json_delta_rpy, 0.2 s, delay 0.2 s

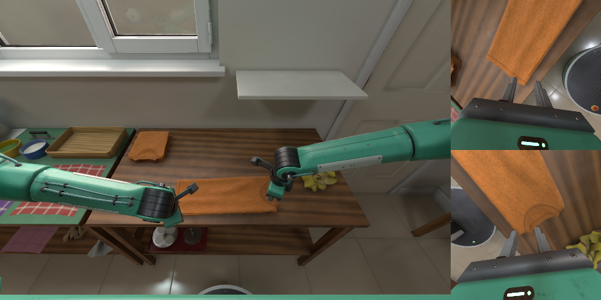R 487 -174 99, 14 0 -99, 91 -38 13, 38. L 430 170 86, 39 0 -92, -85 -39 -36, 38. Base. Head 0 45. Camera 136 0 680, 71 0 -71, 0 -100 0

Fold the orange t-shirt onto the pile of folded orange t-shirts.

{"right": {"position": {"x": 15.4, "y": 16.4, "z": -1.3}, "rotation": {"roll": -0.1, "pitch": 2.0, "yaw": -6.8}, "grip": 0.37}, "left": {"position": {"x": 2.8, "y": -15.9, "z": -1.0}, "rotation": {"roll": -2.0, "pitch": 1.6, "yaw": 6.6}, "grip": 0.35}}
